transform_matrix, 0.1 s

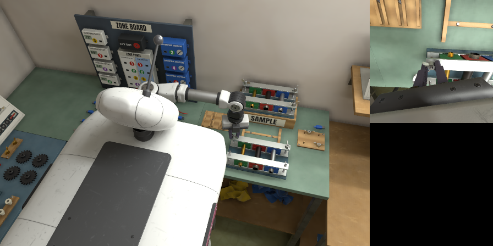R 593 -177 931, 0 0 -100, 28 -96 0, 20. Base. Camera -246 -286 2034, 60 24 -76, 29 -95 -8
matrix: 0.961 0.277 -0.003 0.593 0.277 -0.961 0.001 -0.177 -0.002 -0.002 -1.000 0.931; gripper: 0.020
base: 0.000 0.000 0.000

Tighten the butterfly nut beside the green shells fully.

matrix: 0.976 0.218 -0.003 0.593 0.218 -0.976 0.001 -0.178 -0.002 -0.002 -1.000 0.932; gripper: 0.056
